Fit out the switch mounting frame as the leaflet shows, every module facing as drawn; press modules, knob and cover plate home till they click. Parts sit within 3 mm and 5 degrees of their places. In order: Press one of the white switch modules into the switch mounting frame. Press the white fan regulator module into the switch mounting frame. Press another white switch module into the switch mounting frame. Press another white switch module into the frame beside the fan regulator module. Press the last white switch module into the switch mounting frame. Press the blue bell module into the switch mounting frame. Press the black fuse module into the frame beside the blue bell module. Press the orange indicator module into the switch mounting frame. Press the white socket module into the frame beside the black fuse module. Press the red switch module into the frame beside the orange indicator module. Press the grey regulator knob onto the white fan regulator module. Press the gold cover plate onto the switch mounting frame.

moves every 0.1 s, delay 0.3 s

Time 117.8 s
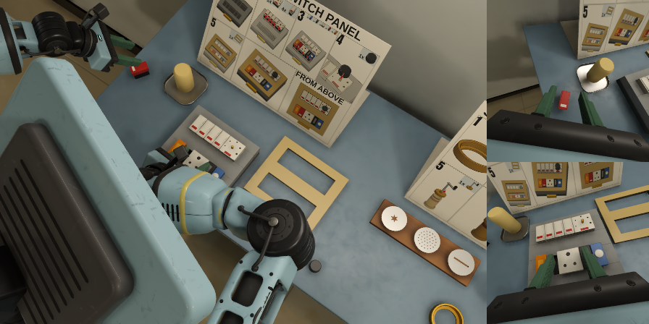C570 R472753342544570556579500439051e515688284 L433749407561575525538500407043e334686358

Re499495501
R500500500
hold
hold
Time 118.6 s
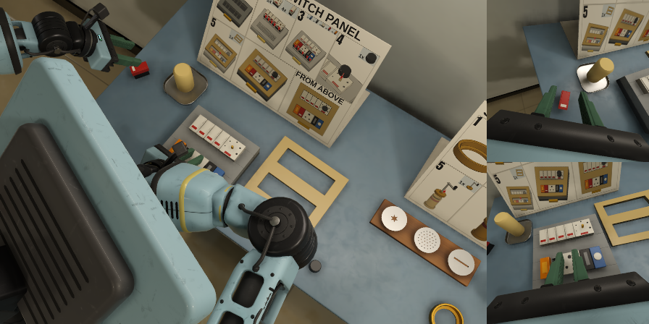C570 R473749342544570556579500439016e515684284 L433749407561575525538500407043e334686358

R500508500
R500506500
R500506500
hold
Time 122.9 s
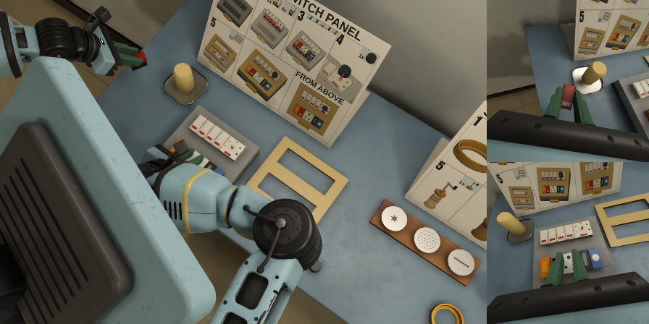C570 R474745341541571557582499443016e519681282 L436746402559575530545500411021e334684358

R536488470499485500500e544487443 L523496457499492500500
R537492469499486500500e539491438 L524495457499492500500
R537497468498486501500e536495431 L523498457499492500500
R537499468499486501500e529499427 L523497458500491500500
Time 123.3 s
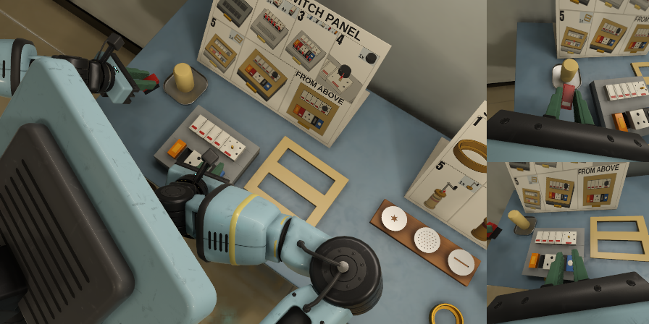C570 R486734330524572564594499465016e539670263 L445742383554575538557500418021e340685360

R537501468499486500500e522502425 L522498457500491500500
R537504468499486500500 L523501457500490500500
R537508468499486500500 L521508460500490501500
R536511469499487500500 L515513472500491501500
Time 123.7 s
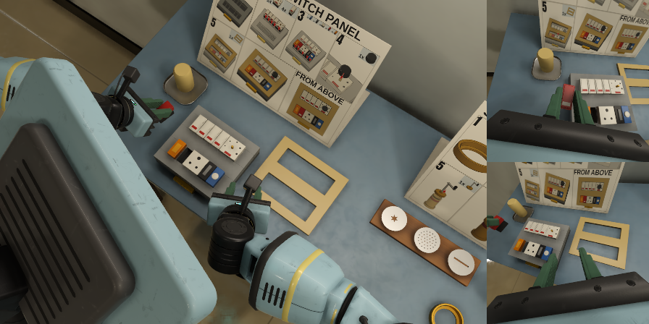C570 R502731316510573567599499486046e554668233 L455740364549576544567500426021e356687365

R535512470499487500500 L508515484500493500500
R531514473499487500500 L503512493499496500500e514507498
R528515477499487500500 L501506498e505501500
R526517478499487499500e491516470 L500503500500500500500
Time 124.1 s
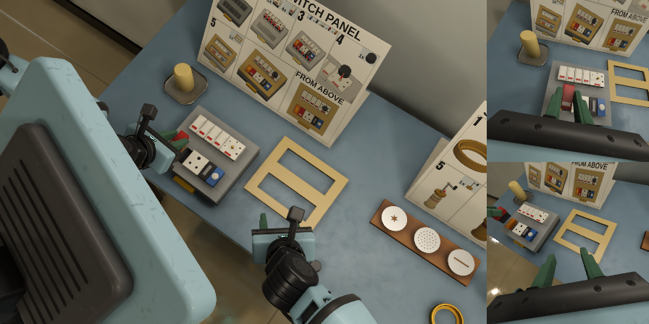C570 R519734302496574567600499507046e557671201 L464742348542575551577500436021e379692366

R525522479499487499500e493520476 Le499502500
R522527480499486499500e495516486
R516527485499487499500e497512495
R509525491499489499500e501508503
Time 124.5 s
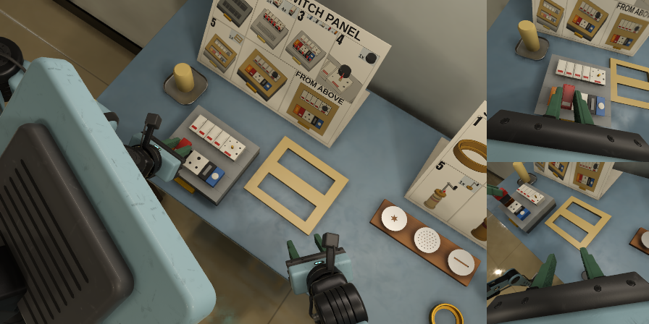C570 R531741291483575564596500526046e554677183 L465746346540576552579500439021e383695365

R504515496499493500500
R501505499
hold
L500500500
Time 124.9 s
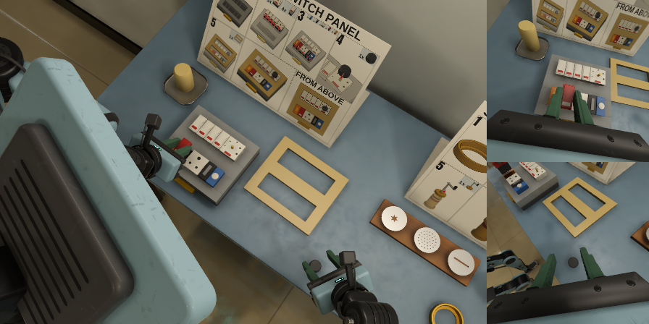C570 R538752284472576558590499544046e553683180 L465746346540576552579500439021e382695365

hold
L500502501
L500504502
L500509502
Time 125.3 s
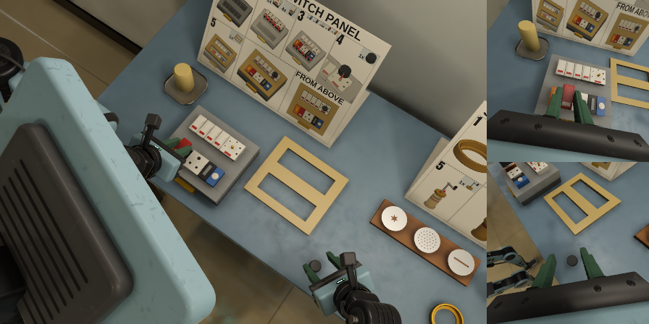C570 R539753283470576557589500546046e553683181 L465746346540576552579500439021e382695365

L500515501
L500514500
L500509499501500500500
L500506499
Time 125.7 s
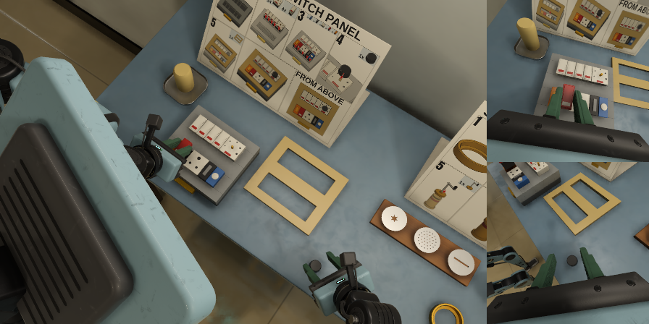C570 R539753283470576557589500546046e553683181 L465749347540576552579500439021e382696365

L500505500e502500500
L500506501e501499500
L500506500
L500504500
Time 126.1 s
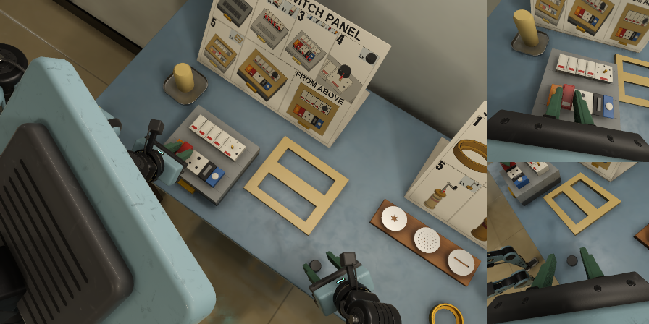C570 R539753283470576557589500546046e553683181 L465753346540575553579501439021e382699364

hold
hold
L500502500499500500514
L500502500499500500507
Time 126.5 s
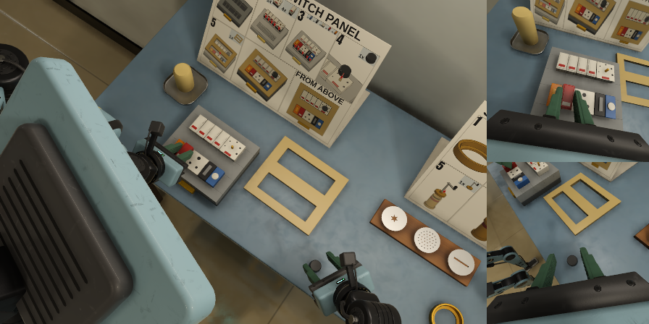C570 R539753283470576557589500546046e553683181 L465754346540575553579501439021e383699364

hold
hold
L500496501
L500489501
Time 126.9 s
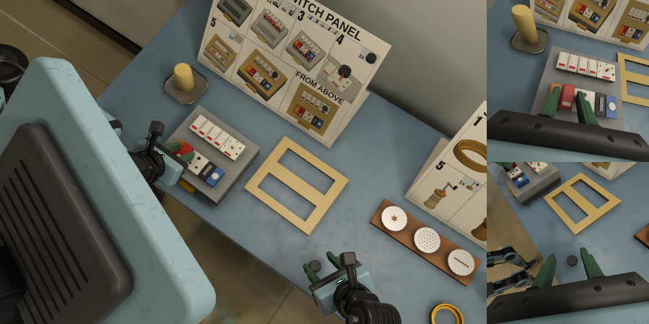C570 R539753283470576557589500546046e553683181 L465755347540575552579500439028e383699364

L501487501
L501492500
hold
L500500500
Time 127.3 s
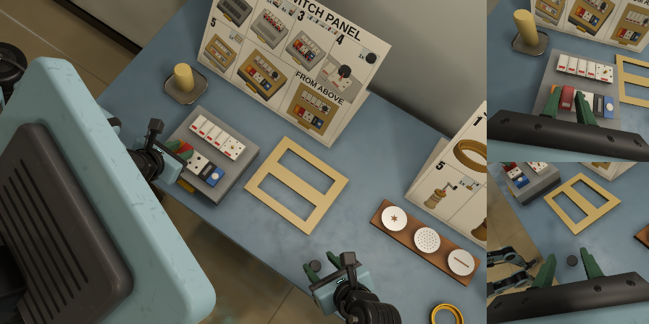C570 R539753283470576557589500546046e553683181 L465751347540575552579500439028e382697365

L500500500500500500472
hold
hold
hold
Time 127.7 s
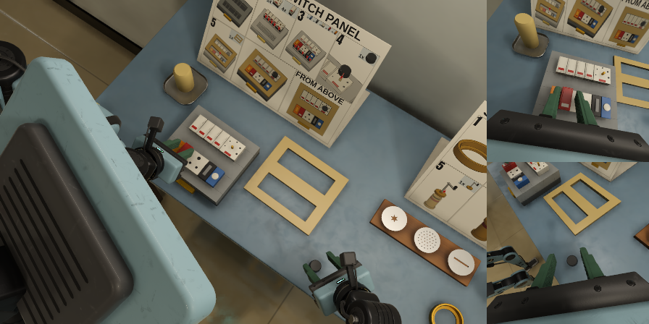C570 R539753283470576557589500546046e553683181 L465751347540575552579500439028e382697365

hold
hold
L500503500
L500508500
L500511500
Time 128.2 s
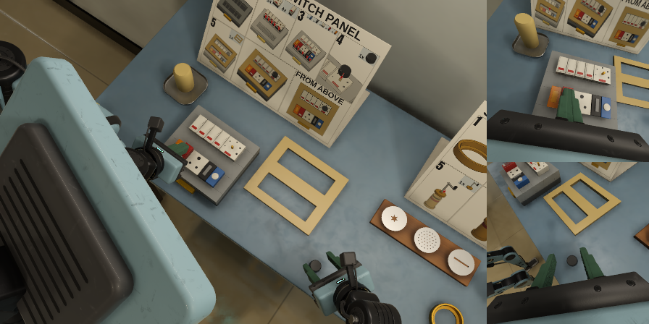C570 R539753283470576557589500546046e553683181 L465751347540575552579500439000e382697365

L500513500500500501500
L500513500
L499515500
L499514500
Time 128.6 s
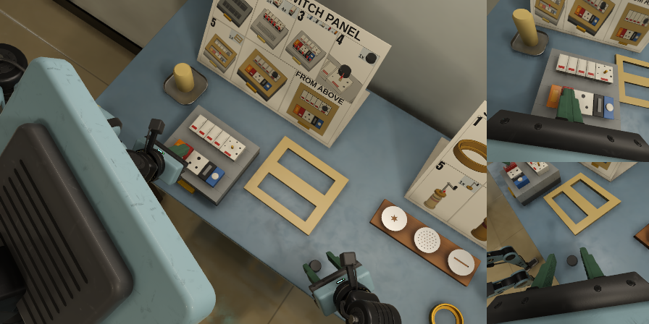C570 R539753283471576557589500546046e553683181 L465753347540575552579500439000e382699364

L499515501
hold
hold
R502515503
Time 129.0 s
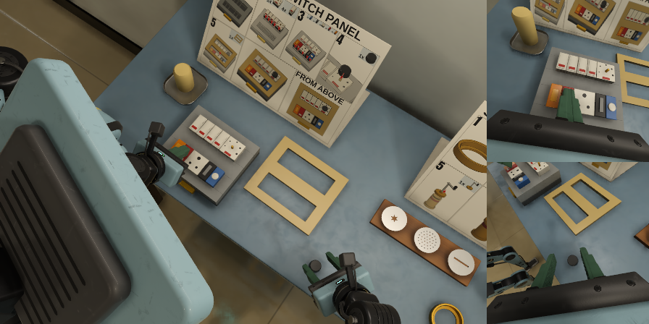C570 R538753283471576558589500546046e553683181 L465755347541574554580500439000e382700364

R503528505501501501500
R502528504
R501522502
R501516501
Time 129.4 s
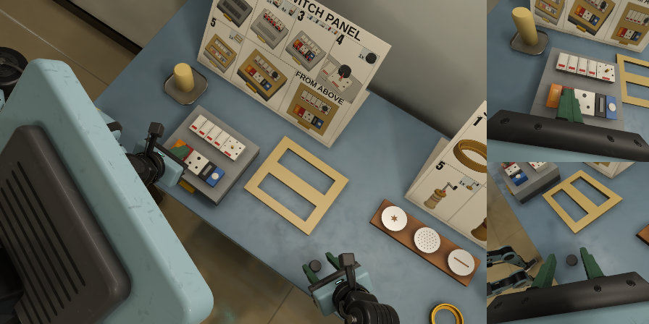C570 R539758284470576558589500546046e553683182 L465755347541574554579500439000e382701364

R501511501
R501505501
hold
hold
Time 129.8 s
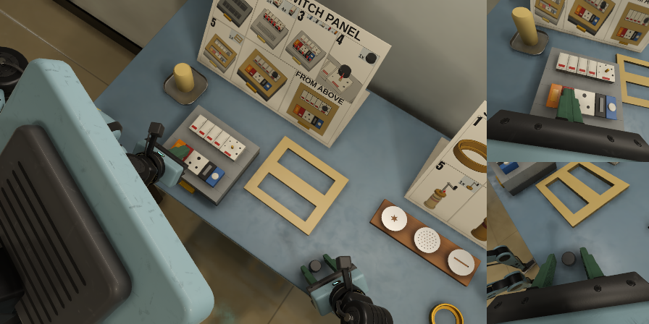C570 R539766284470575559589500545046e555686186 L465755347541574554580500439000e382701364

R501500501500500500460
R501501501500500500460
R501501502500500500460
R501500502500500500470
hold
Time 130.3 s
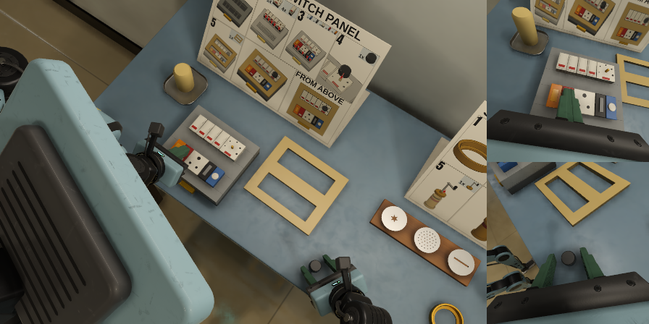C570 R539767284470575559589500545044e555686186 L465755347541574554580500439000e382701364

hold
R501497501
R501491501
R501482501
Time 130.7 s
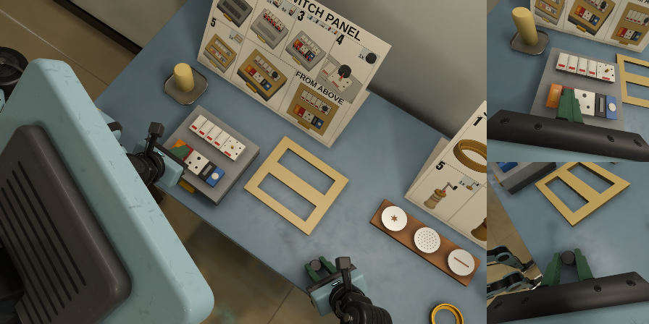C570 R539767284470575559589500545026e555686186 L465755347541574554580500439000e382701364

R500473502
R500475502
R501488501
hold
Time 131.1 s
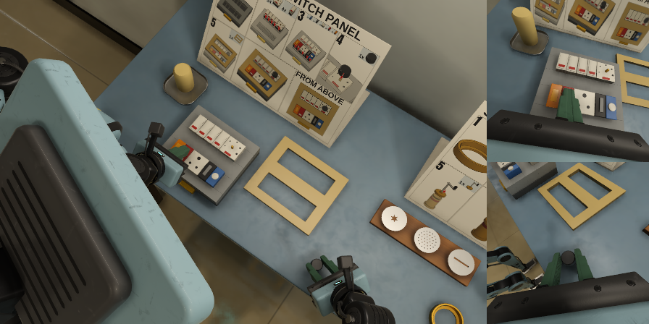C570 R539761284471575559589500545026e554685184 L465755347541574554580500439000e382701364

R501501502
hold
hold
hold
R501501503
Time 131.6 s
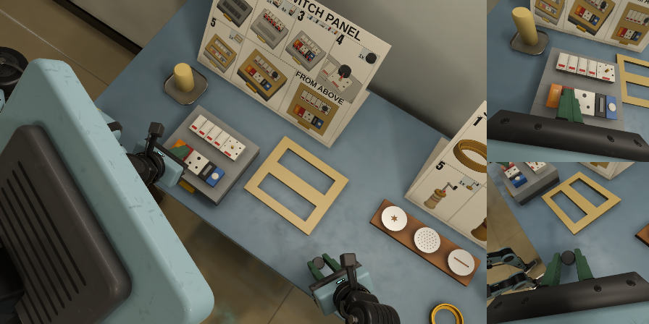C570 R539756284471575559589500545026e553684182 L465755347541574554580500439000e382701364

hold
hold
hold
R497490507500503500500e501494503 L500496501497500503500e501491502
R492480515500506500500 L499477502e499480505
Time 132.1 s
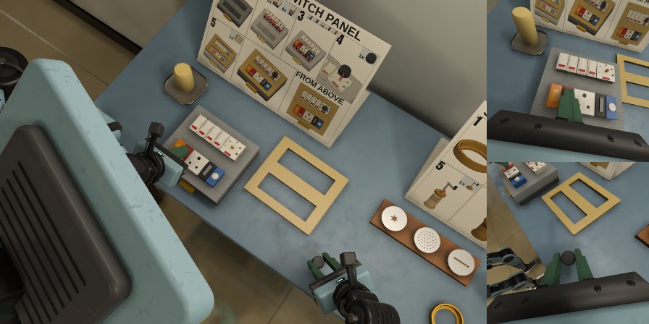C570 R539756285471575559589500545026e554684182 L465755347541574554580500439000e382701364

R483478525500507500500 L495462507e491475506
R475483532500508500500 L488462510e481476506
R472487538500508500500 L484465516e474477504
R472491539500508501500 L483468520500500499540e470480502
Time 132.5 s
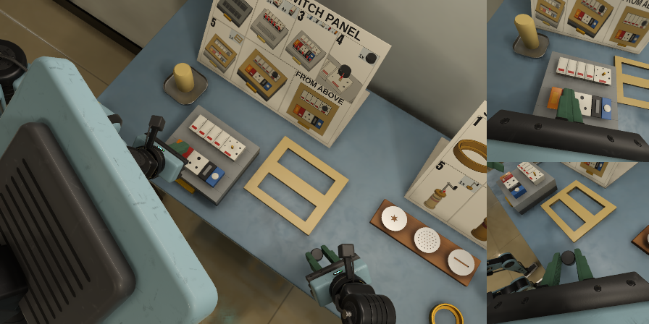C570 R535749291475575561592500539026e555681186 L464746348539576552579501439000e381694365

R472493539500508501500 L482469521500500499540e467481501
R472494539500507500500 L481471519501500499540e468483499
R472493539500507500500 L484478516501500499527
R472494539500508501500 L488489513
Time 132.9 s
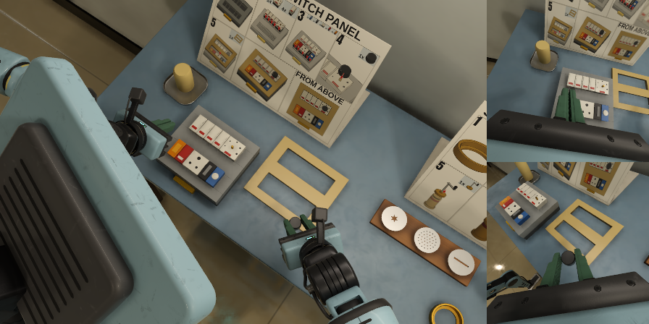C570 R525745306481575563596500529026e558677200 L458733355539576552579500439009e372687367

R472495539500508500500e492504551 L494496508
R472495539500507500500e488502552
R472496539500507500500e485503550
R472498539500508500500e481505550
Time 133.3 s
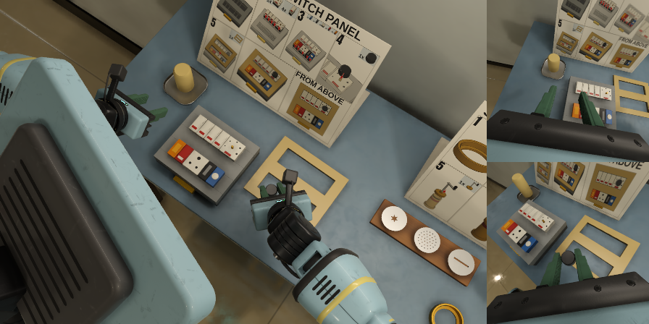C570 R511742325489576564599500517026e557678228 L451725362540575553579500439043e359681366

R473500539501509500500e477506549 L500500500
R474505536500509500500e475508545
R481510526500508500500
R489514515501506500500
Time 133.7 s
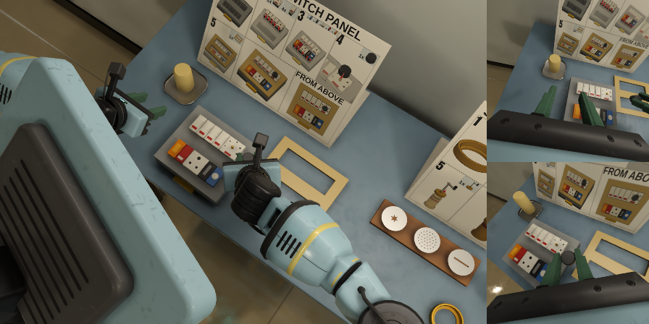C570 R499741343497576565600500505026e549680250 L451725362540575553579500439043e359681366

R496512506501503500500
R499506502500501500500
hold
R500501499
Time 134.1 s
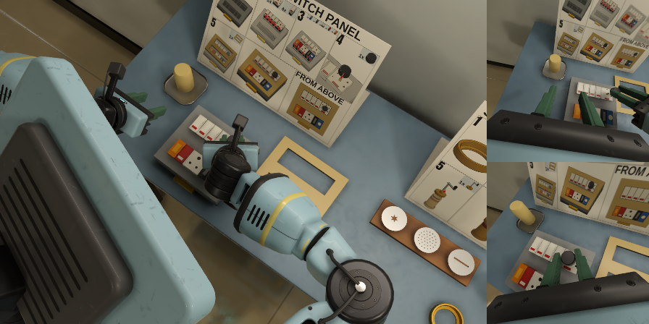C570 R493745351502575566600501496026e543684260 L451725362540575553579500439043e359681366

hold
hold
hold
hold
hold
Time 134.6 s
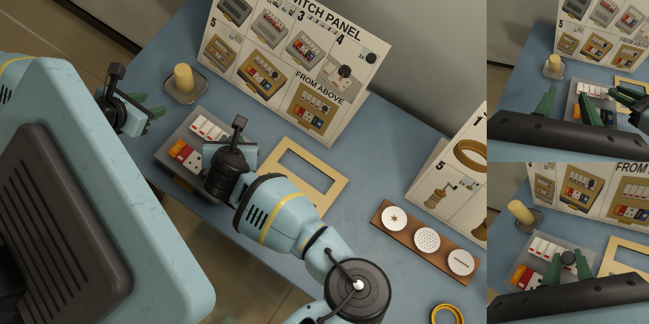C570 R493746351503575566600500495026e542685260 L451725362540575553579500439043e359681366

R500500499
R499500499
R499500499
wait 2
R500504500
R499508501500501499500
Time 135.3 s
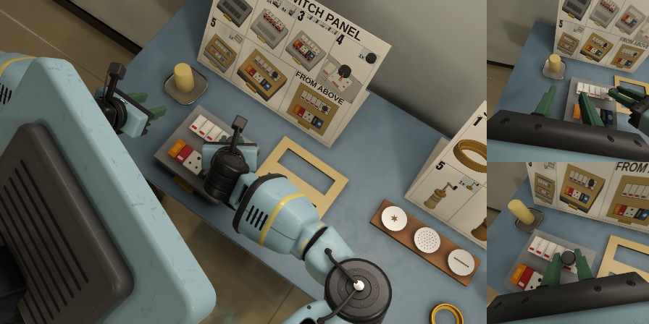C570 R493746351503575566600500495026e542685260 L451725362540575553579500439043e359681366

R499508501
R500505500
R500505500
R500506500
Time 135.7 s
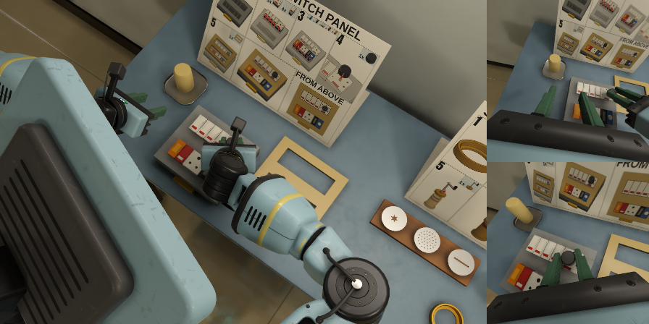C570 R492748351504576565600500495026e542687261 L451725362540575553579500439043e359681366

R500506500
R500504500
R500503500
R500504500
